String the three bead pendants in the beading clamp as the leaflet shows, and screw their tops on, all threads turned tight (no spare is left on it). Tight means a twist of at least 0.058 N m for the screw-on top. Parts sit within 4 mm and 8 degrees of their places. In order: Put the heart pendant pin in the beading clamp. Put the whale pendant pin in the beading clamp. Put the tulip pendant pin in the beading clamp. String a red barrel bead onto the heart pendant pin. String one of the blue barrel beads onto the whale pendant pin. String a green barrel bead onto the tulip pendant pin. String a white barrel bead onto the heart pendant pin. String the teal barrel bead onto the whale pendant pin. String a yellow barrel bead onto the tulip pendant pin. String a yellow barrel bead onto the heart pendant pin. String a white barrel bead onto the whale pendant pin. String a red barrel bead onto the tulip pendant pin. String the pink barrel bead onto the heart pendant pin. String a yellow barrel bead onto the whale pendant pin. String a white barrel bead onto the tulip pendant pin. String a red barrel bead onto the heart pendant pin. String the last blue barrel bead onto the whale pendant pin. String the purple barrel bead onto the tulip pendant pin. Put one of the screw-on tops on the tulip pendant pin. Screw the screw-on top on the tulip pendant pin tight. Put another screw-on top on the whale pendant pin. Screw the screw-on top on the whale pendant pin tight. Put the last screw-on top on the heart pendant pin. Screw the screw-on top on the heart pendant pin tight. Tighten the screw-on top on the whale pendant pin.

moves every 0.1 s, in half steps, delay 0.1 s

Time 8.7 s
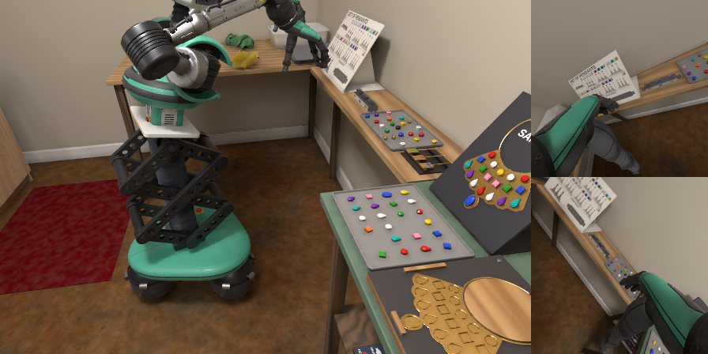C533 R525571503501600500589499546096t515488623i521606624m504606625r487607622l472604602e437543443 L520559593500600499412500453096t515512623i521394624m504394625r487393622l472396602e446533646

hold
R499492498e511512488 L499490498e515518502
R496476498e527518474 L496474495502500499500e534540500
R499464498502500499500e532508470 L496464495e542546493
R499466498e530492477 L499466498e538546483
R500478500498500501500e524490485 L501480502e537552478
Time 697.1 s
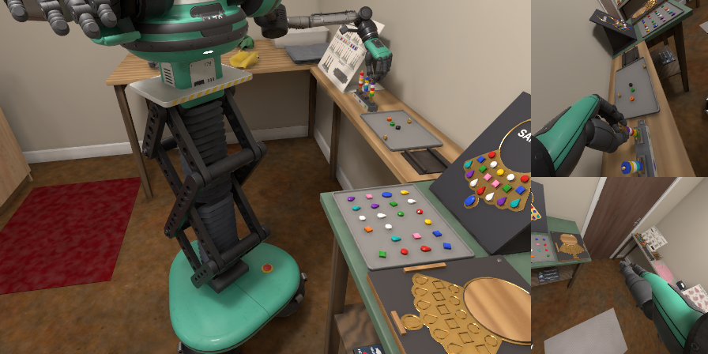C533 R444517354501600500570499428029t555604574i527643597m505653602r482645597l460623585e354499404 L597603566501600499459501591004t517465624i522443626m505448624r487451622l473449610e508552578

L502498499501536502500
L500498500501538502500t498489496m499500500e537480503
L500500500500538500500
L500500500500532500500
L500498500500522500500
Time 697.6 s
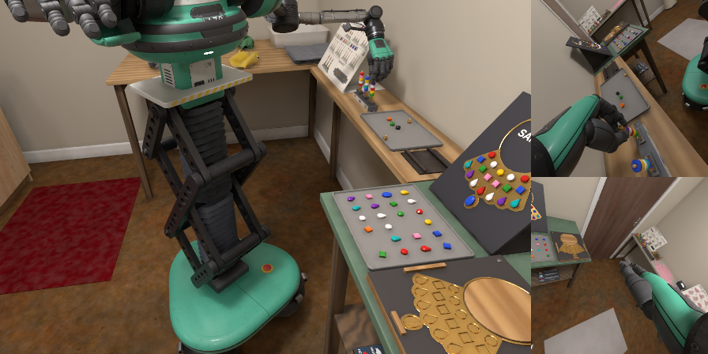C533 R444517354501600500570499428029t555604574i527643597m505653602r482645597l460623585e354500403 L597603566501600499492501600003t517464624i522443626m503449624r487451622l473449610e517548578

L500498500500512500500
Lt497491497i498511496m501500500
Lt496489497i498512496
Lt497488496i498513495m501501500
Lt497486495i498515494
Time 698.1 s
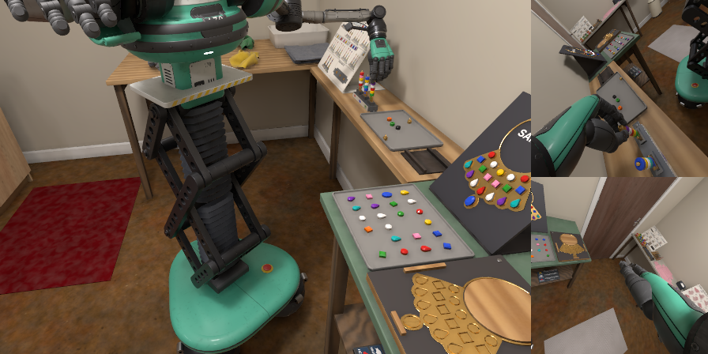C533 R444517354501600500570499428029t555604574i527643597m505653602r482645597l460623585e354500403 L597603566501600499497501600003t517463624i522442626m504449624r487451622l473449610e519548578

L500500500m500502499
Lt496490496i499513495m500501499
Lt495491497i500510497m500500499
Li499512496
Lt496490497
Lt497489496i498514495
Lt497487495i499515494m501501500
L501500502500502500500t498493498i500508498m500501500
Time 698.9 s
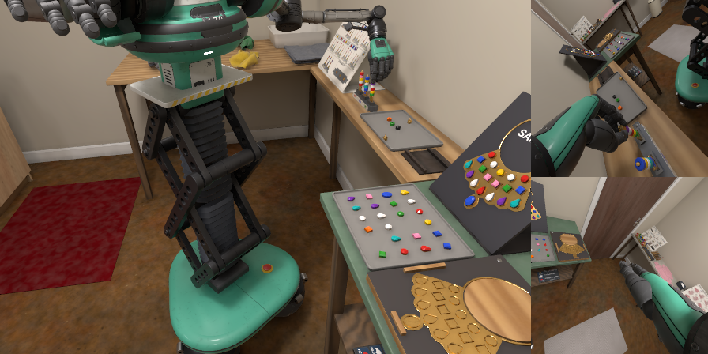C533 R444517354501600500570499428029t555604574i527643597m505653602r482645597l460623585e354500403 L597603566501600499497501600003t516463624i521442626m504448624r487451622l473449610e519548578

L500500503500504500500t500501500i501500500m499500500
L500500503i499499500m500499500r500499500l500499500
Lt500502500i499498500m500498500r500498500l500498500
Lt500502500m500497500r500497500l500497500
Lt500503500i500498499m500496500r500496500l500496500
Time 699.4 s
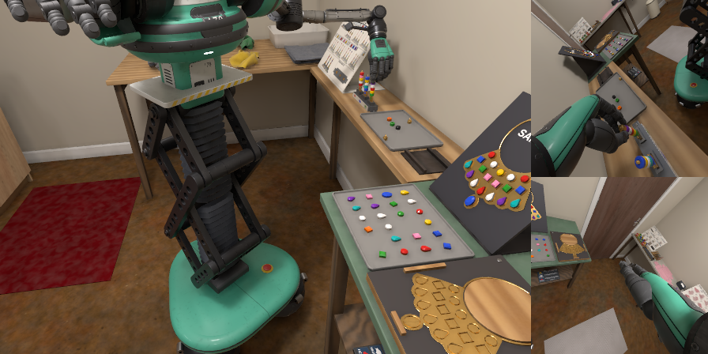C533 R444517354501600500570499428029t555604574i527643597m505653602r482645597l460623585e354500403 L597603567501600499498501600008t516466624i521439627m504447624r487450622l473447609e519548577

L500500500t499508500i500492499m500487501r500486501l500489500
Lr500483501l500486500
Lt499505500i500495499r500487500l500492500
Li500500499l500493500
hold
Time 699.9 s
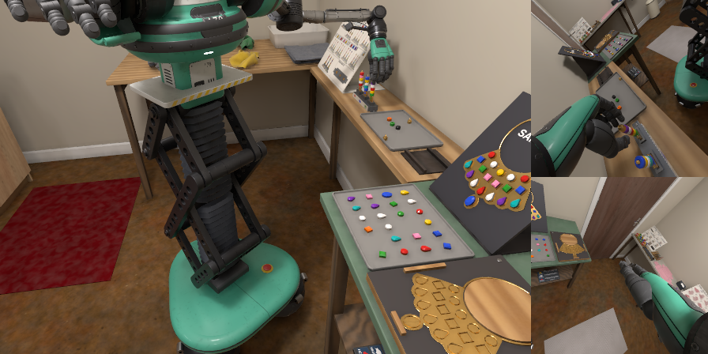C533 R444517354501600500570499428029t555604574i527643597m505653602r482645597l460623585e354500403 L597603567501600499499501600025t515473624i521432625m504434625r487433622l473434610e519548577

Li500501500
hold
Lm500499500
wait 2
L500500500501486502500
L500500500501470502500
L498500501500454500500
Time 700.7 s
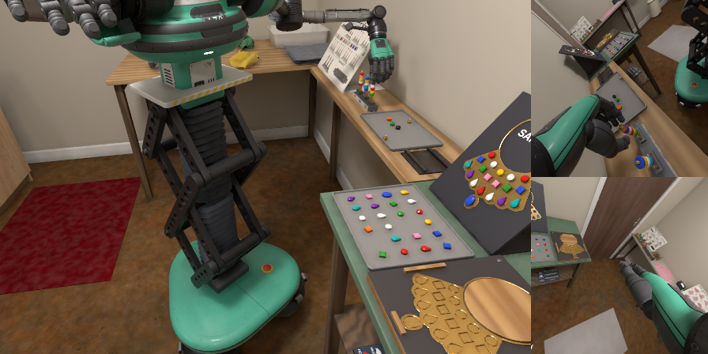C533 R444517354501600500570500428029t555604574i527643597m505653602r482645597l460623585e354500403 L597603567500600500491500600026t515474624i521433625m503433625r487432622l473431610e517549578

L497498500500442500500e441516506
L499498498500436500500
L500498500500434500500
L500502500500434500500
L500500500502438499500
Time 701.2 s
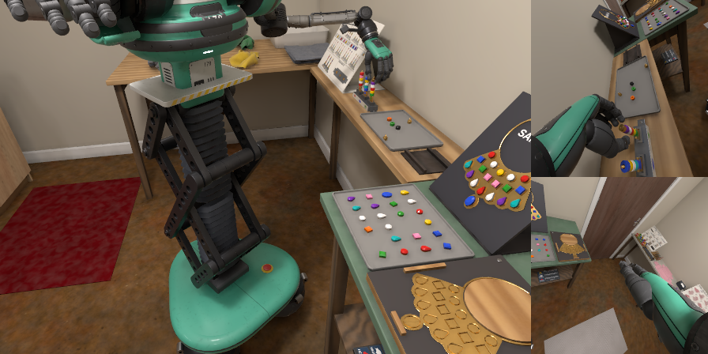C533 R444517354501600500570500428029t555604574i527643597m505653602r482645597l460623585e354499404 L597603567499600500439500580026t515474624i521433625m504433625r487432622l473431610e501553578

L500498497500450497500
L499498498499466498500t500498500i500502500m500502500r500503500l500503500
L500500500500482500500t500496500i500504500m500505500r500506500l500505500e487496503
Lt500496500i500504500l500506500
Lt500496500i500504500m500505500r500506500l500506500
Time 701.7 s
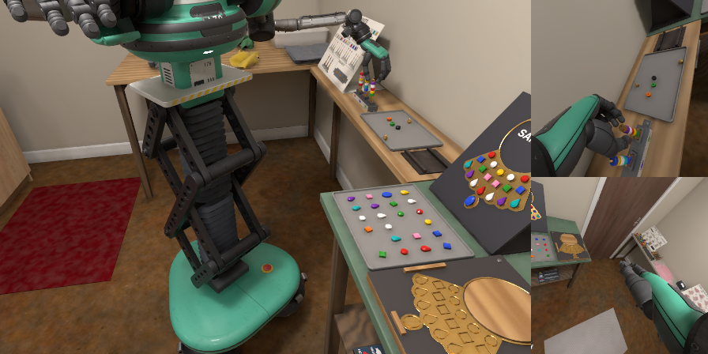C533 R444517354501600500570500428029t555604574i527643597m505653602r482645597l460623585e354499404 L597603567500600500416500554020t515471624i521436625m504436625r487436622l472434610e495554578

Lt500496500i500504500m500505500r500506500l500506500
Li500504500m500505500r500506500l500506500
Lt500496500i500505500m500505500r500506500l500506500
Lt500496500i500505500m500505500r500506500l500506500
Lt500501500i500500499m500505500
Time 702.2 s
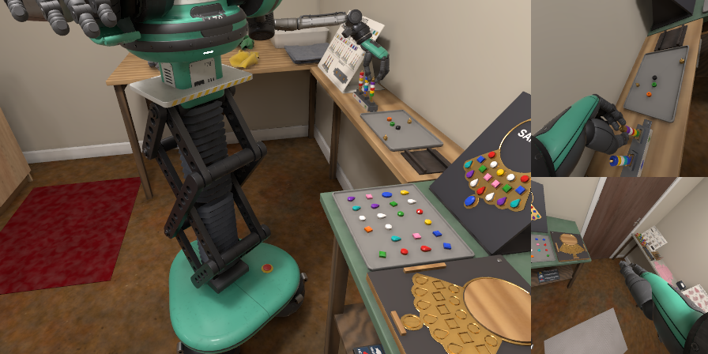C533 R444517354501600500570499428029t555604574i527643597m505653602r482645597l460623585e354499404 L597603567500600500416500555010t515467624i521441626m504443625r487445622l472443610e495554578

Lt500501500i500499500m500505500
Lt500495499i500504499m501500500r501502500l500502499
Lt501487497i499508498m501500499
Lt502482494i499511496m501501498
Lt502483494i499512496
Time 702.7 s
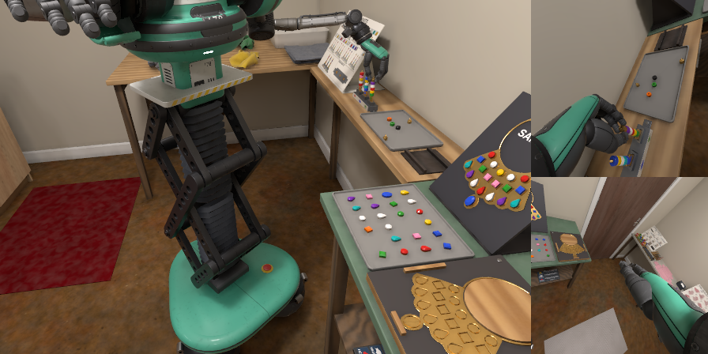C533 R444517354501600500570499428029t555604574i527643597m505653602r482645597l460623585e354499404 L597603567500600500416500555006t515465624i521441626m504447625r488449622l472448609e495554578

Li499513496m500504498r500501500
hold
Li499514495m500503499
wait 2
L498500501500508500500
L498500501497516500500
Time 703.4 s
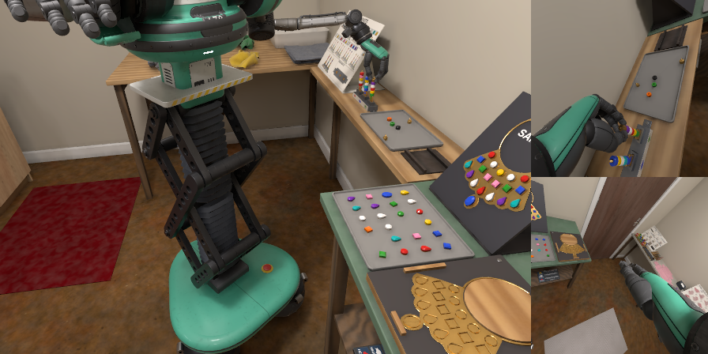C533 R444517354501600500570499428029t555604574i527643597m505653602r482645597l460623585e354499404 L597603567500600500417500555004t515463624i521441626m504448624r488450622l472448609e495554578

L498500501497524500500
L501500502500532500500t501487496m500501500
L501500502500536500500t501490497i499512496m500499501
L501502502500538500500
L501500502500538500500m500499500
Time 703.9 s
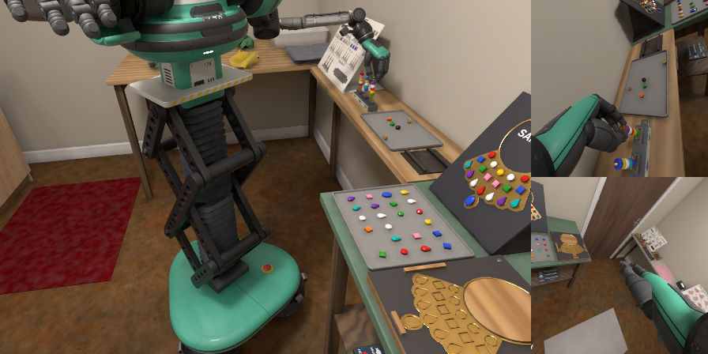C533 R444517354501600500570499428029t555604574i527643597m505653602r482645597l460623585e354499404 L597603567501600499435502576004t516464624i521441626m504449624r488450622l472448609e502553578

L500500500500536500500
L500500500500536500500
L501500502501536502500t499490497
L503500500501536502500t498490497
L502500499500538500500
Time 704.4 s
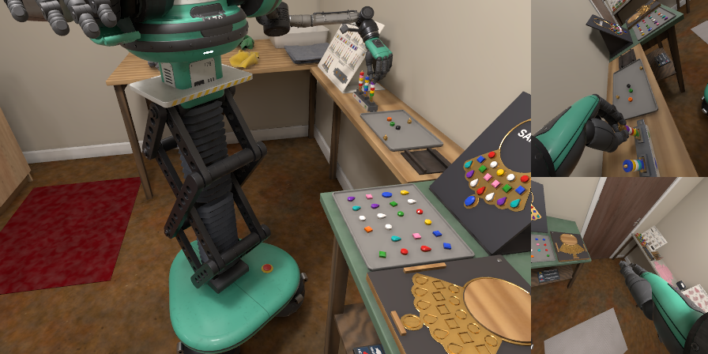C533 R444517354501600500570499428029t555604574i527643597m505653602r482645597l460623585e354499404 L597603567500600499464501593004t517463624i521441626m504448624r488450622l472448609e511550578

L502500499500538500500
L500500500500534500500
L500500500500528500500
L500500500500520500500t497490497m500499501
hold
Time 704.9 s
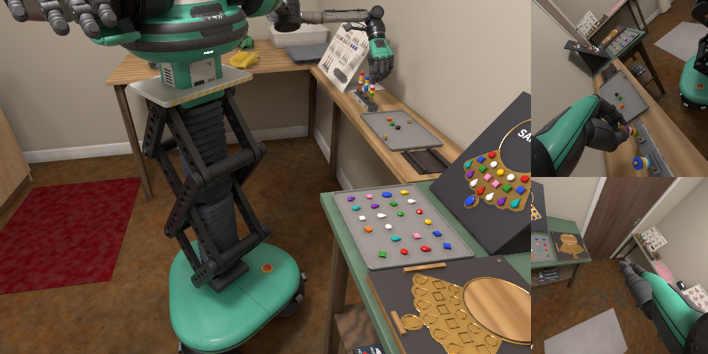C533 R444517354501600500570499428029t555604574i527643597m505653602r482645597l460623585e354499404 L597603567501600498495502600004t517463624i521441626m504448624r488450622l472448609e519548577

L500500500500502500500
Lt496489496i499513495
Lt496487495i499514495m500500499
Lt497485494i499515494
Lm500501500
Lt497486495
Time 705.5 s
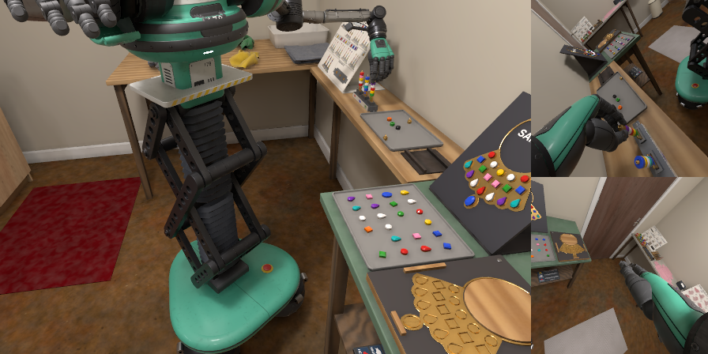C533 R444517354501600500570499428029t555604574i527643597m505653602r482645597l460623585e354499404 L597603567501600498497502600003t517462624i522441626m504448624r488450622l472448609e519548577

hold
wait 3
L500500500503502500500t497489496i499511496
L500500500503504500500t499496499i499504499
Lt500501500i500499500m500499500
L501500502500500500500t500501500i500499500m500498500r500498500l500498500
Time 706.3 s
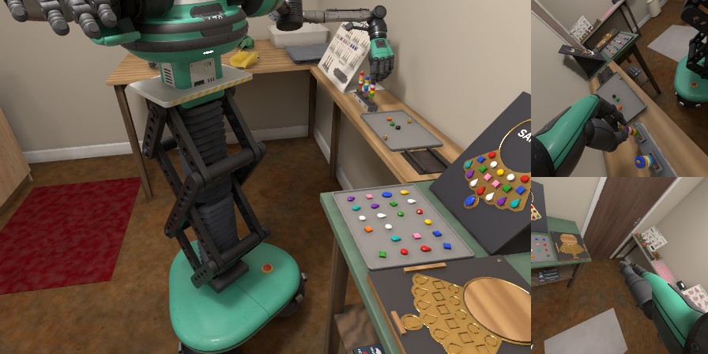C533 R444517354501600500570499428029t555604574i527643597m505653602r482645597l460623585e354499404 L597603567501600499498501600004t517463624i522441626m504448625r488450622l472448609e520547577

Lt499502500i500499500m500497500r500497500l500497500
Lt499502499i500499499m500497500r500496500l500497500
Lt499505499i500496499m500493500r500494500l500494500
Lt499509500i499491499m500486500r500484501l500488500
L499498498t499507501i499493500m500488501r500487500
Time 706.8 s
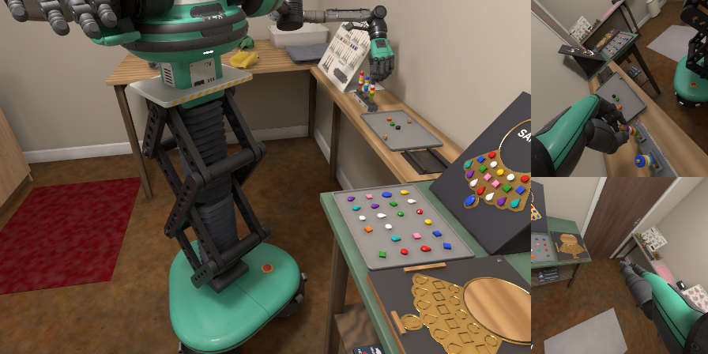C533 R444517354501600500570499428029t555604574i527643597m505653602r482645597l460623585e354499404 L597603567501600499498501600013t516468624i522437626m504443624r488445622l472443609e520547577

Li499498500m500493501r500492499l500491500
Lr500497499l500495500
hold
hold
hold
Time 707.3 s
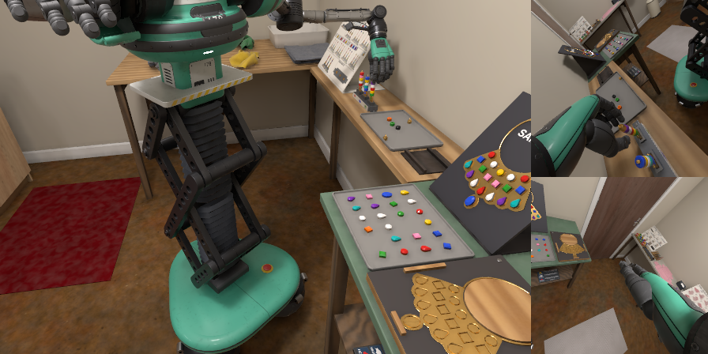C533 R444517354501600500570499428029t555604574i527643597m505653602r482645597l460623585e354499404 L597603567501600499498501600026t515474625i521433625m504433625r488433622l472431609e519547577

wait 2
L500498500500488500500e488498505
L502498499500472500500
L499500498499454498500
L497500500499442498500
L497500500500436500500
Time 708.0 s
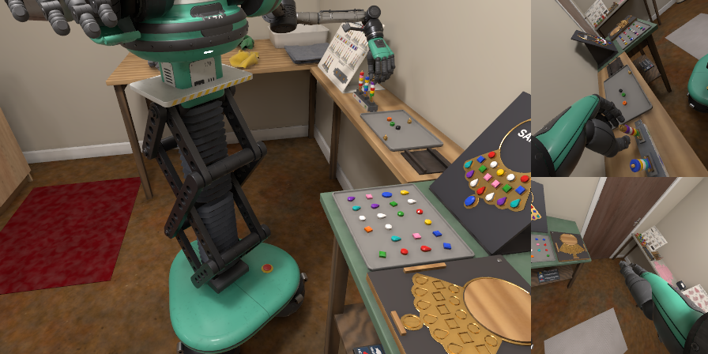C533 R444517354501600500570500428029t555604574i527643597m505653602r482645597l460623585e354499404 L597603567501600499467501594026t515474625i521433625m504433625r488433622l472431609e510550578

L499500498500434500500
L499500498500434500500e440512502
L499498498500438500500
L499498498499450498500
L500500500499466498500t500496500i500503500m500503500r500503500l500503500e474514491
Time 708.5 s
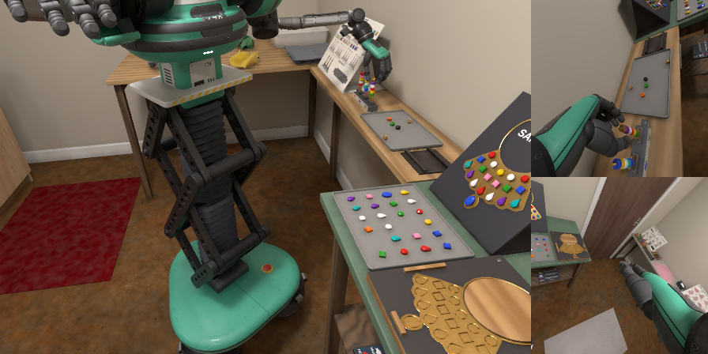C533 R444517354501600500570500428029t555604574i527643597m505653602r482645597l460623585e354499404 L597603567501600500421501561026t515474625i521433625m504433625r488433622l472431609e496554578

L500500500500482500500t500493500i500505500m500505500r500505500l500505500
Li500505500m500505500
Lt500494500i500505500m500505500r500505500l501505500
Lt500495500i500505500m500505500r500505500l500505500
Lt500495500i500505500m500505500r500505500
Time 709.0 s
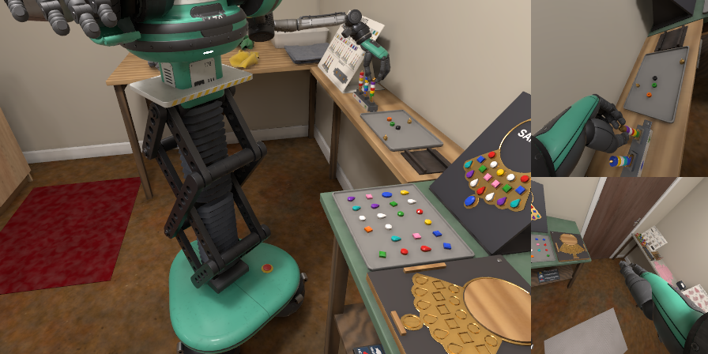C533 R444517354501600500570500428029t555604574i527643597m505653602r482645597l460623585e354499404 L597603567501600500416501555011t515466625i521440626m504440625r488439622l472438609e494555577

Lt500499500i500501500m500505500r500505500l500504500
Lm500505500r500505500l500504500
Lm500505500r500505500l500504500
Lt500496499i500503499m500500499r500505500l500505500
Lt500490497i500507498m500501499
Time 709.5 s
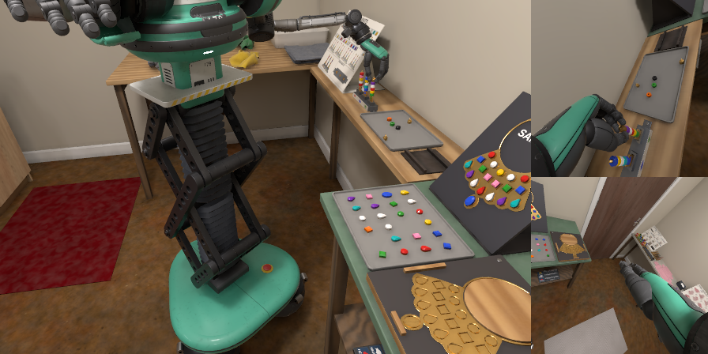C533 R444517354501600500570499428029t555604574i527643597m505653602r482645597l460623585e354499404 L597603567501600500416501555007t515465625i521440626m504447625r488447622l472444609e494555577

Lt501483494i500510497m501501498
Lt502481493i499511496m501504498
Li499512496
Lt501484494
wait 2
L498500501498508501500
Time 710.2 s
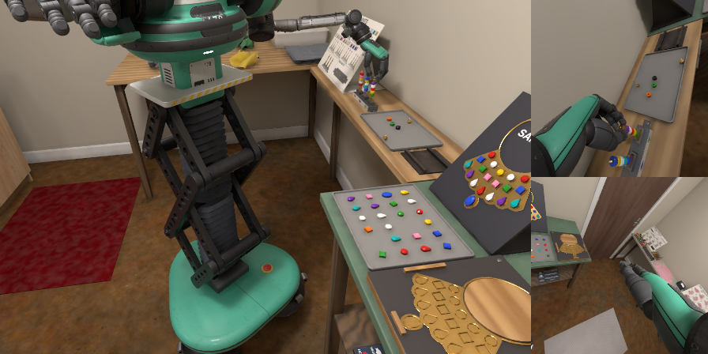C533 R444517354501600500570499428029t555604574i527643597m505653602r482645597l460623585e354499404 L597603567501600500416501555004t515462624i522440626m504446625r488449622l472447609e494555577

L498500501498516501500
L500500503500524500500
L501500502500532500500
L501500502500536500500
L501500502500538500500
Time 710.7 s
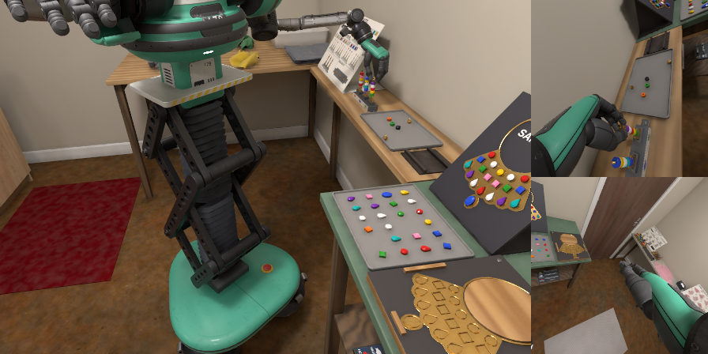C533 R444517354501600500570499428029t555604574i527643597m505653602r482645597l460623585e354499404 L597603567500600499430501571004t516462624i522440626m504447624r488449622l472447609e500554578

L500500500500536500500
L500500500500536500500t501485495i499514495m500501500
L501500502500538500500
L501500502500538500500
L503500500500536500500
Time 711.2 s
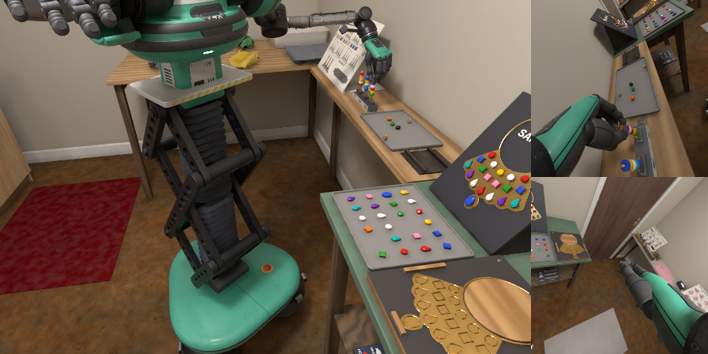C533 R444517354501600500570499428029t555604574i527643597m505653602r482645597l460623585e354499404 L597603567501600499459501591002t518461624i522440626m504448624r488449622l472447609e509552578

L502500499500536500500t498487495i498515495
L500500500500536500500
L500498500500536500500
L502498499501528502500
L503498500501518502500t496488495i498516494m500499500
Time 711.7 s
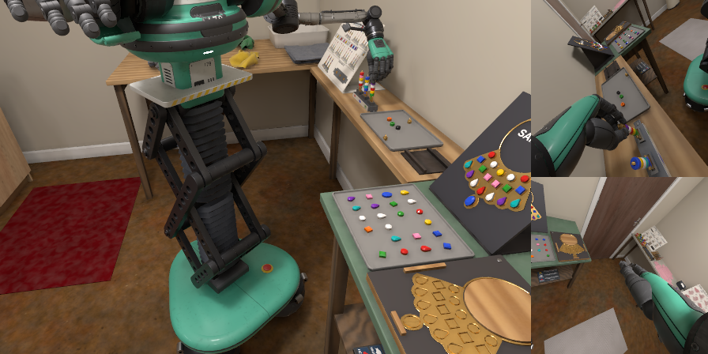C533 R444517354501600500570499428029t555604574i527643597m505653602r482645597l460623585e354499404 L597603567501600498491502600001t519460624i522439627m504449624r488449622l472447609e518548577

L500500500500510500500
L500500500
Lt495488496i499515495m500498501
hold
hold
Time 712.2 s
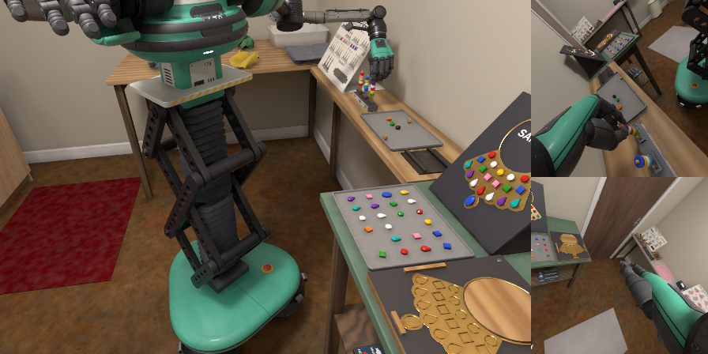C533 R444517354501600500570499428029t555604574i527643597m505653602r482645597l460623585e354499404 L597603567500600498497502600001t517460624i522439627m504449624r488449622l472447609e520548577

Lt496488495i498517493
hold
Li498516494
Li499515495
hold
L498498501t498493498i499508498
L498498504502502499500t500499500i499501500m500501500
Lt500501500i499500500m500499500r500499500l500499500
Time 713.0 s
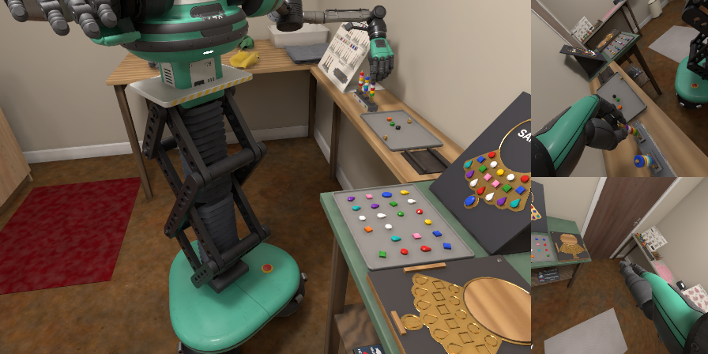C533 R444517354501600500570500428029t555604574i527643597m505653602r482645597l460623585e354499404 L597603567501600499497501600002t517460624i521437627m504449624r488449622l472447609e519548577

Lt500502500i500500499m500498500r500498500l500498500
Lt499502500i500499499m500497500r500497500l500497500
Lt500503500i500499499m500496500r500496500l500496500
Lt499509500i500494499m500491500r500492499l500489500
Lt499510500i500494499m500487501r500488500
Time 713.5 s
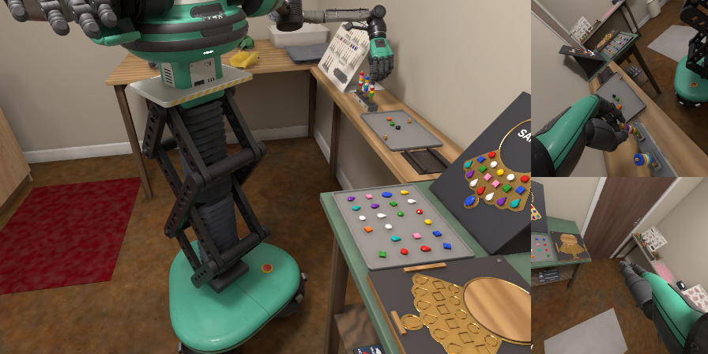C533 R444517354501600500570499428029t555604574i527643597m505653602r482645597l460623585e354499404 L597603568501600499498501600011t517465624i521434626m504444624r488444621l472441609e519548577

Li500496499r500489500l500491500
Lt499504500i500501500l500495500
Li500503500r500497500
hold
hold
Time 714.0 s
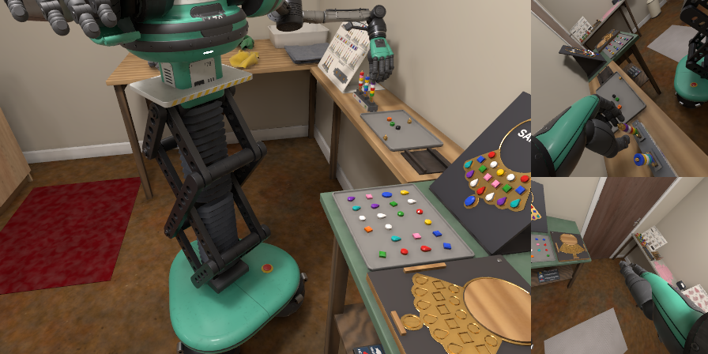C533 R444517354501600500570499428029t555604574i527643597m505653602r482645597l460623585e354499404 L597603568501600499498501600025t515473624i521433625m504433625r488433621l472431609e519548577

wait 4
L500500500500486500500
L500500500500470500500
L497500500500454500500e453512509
L496498498500442500500
L497500497500436500500
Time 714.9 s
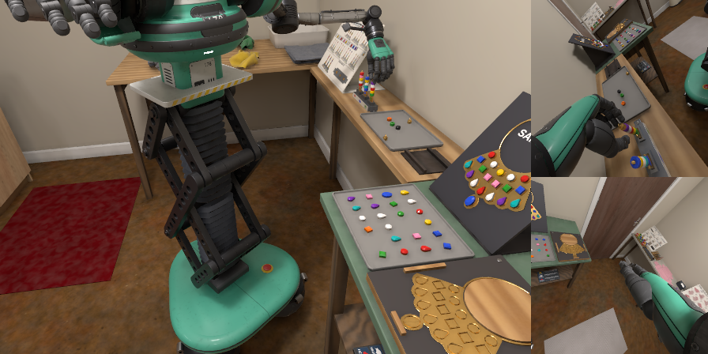C533 R444517354501600500570500428029t555604574i527643597m505653602r482645597l460623585e354499404 L597603568501600499472501596025t515473624i521433625m504433625r488433621l472431609e510551579

L499498496500436500500
L500500497500436500500
L502500499500438500500
L502500499499450498500
L499500498499466498500t500498500i500502500m500502500r500502500l500503500
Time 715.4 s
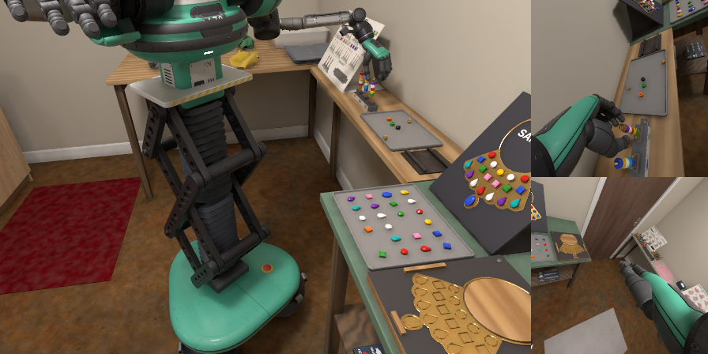C533 R444517354501600500570500428029t555604574i527643597m505653602r482645597l460623585e354499404 L597603567500600500423500564025t515473624i521433625m504433625r488433621l472431609e496555578

L499500498500482500500t500496500i500505500m500504500r500505500l500505500
Lt500496500m500504500
Lt500496500i500505500m500504500r500505500l501505500
Lt500497500i500505500m500504500r500505500l501505500
Lt500497500i500505500m500504500r500505500
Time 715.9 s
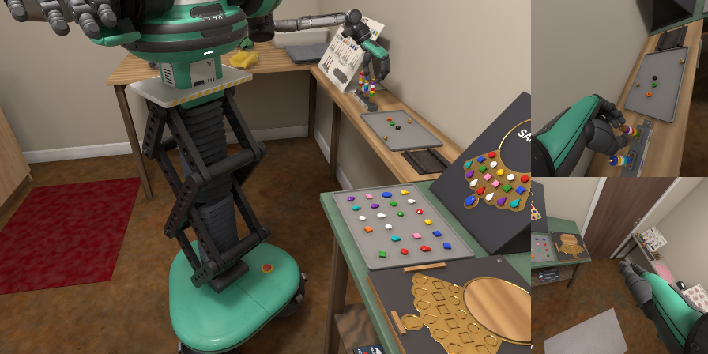C533 R444517354501600500570500428029t555604574i527643597m505653602r482645597l460623585e354499404 L597603567500600500416501555015t515468624i521438625m504438625r488439621l472437609e494555577

Lt500497500i500505500m500504500r500505500l500504500
Lt500496500i500502500m500504500r500505500l500504500
Lt500501500i499500499m500504500r500505500l500504500
Lm500505500r500505500l500504500
Ll500504500
